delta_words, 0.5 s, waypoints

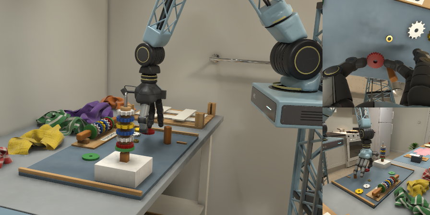R -36 383 1347, 0 100 0, 20 0 98, 41, tips 0 -36 158, 30 105 171, 0 29 160, -30 103 172. Camera 1243, 1 22 98, 100 -4 0

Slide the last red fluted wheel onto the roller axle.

R left 11 up 109 near 59 tipaway 0 close 15t500505498i500493504m500494498r500493504
